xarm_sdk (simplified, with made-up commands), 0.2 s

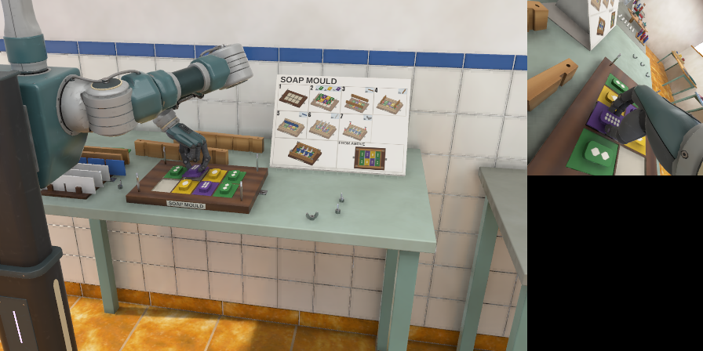R 468 -197 47, -5 -6 -100, -4 -100 6, 21, tips 16 27 124, 24 62 126, 6 63 125, -10 42 56, -22 42 51. Base. Camera -892 -689 669, 89 19 -42, 20 -98 -1
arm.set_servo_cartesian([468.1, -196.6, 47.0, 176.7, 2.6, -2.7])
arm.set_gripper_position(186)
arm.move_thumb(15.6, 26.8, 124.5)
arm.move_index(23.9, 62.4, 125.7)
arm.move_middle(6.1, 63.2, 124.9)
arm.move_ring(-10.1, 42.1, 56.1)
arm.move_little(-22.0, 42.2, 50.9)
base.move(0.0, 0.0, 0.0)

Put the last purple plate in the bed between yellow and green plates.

arm.set_servo_cartesian([468.4, -195.7, 44.4, 176.7, 2.5, -2.6])
arm.set_gripper_position(53)
arm.move_thumb(17.7, 43.7, 120.1)
arm.move_index(22.3, 52.3, 122.6)
arm.move_middle(5.4, 56.3, 122.3)
arm.move_ring(-10.6, 41.7, 56.7)
arm.move_little(-21.7, 42.2, 50.7)
base.move(0.0, -0.1, 0.0)
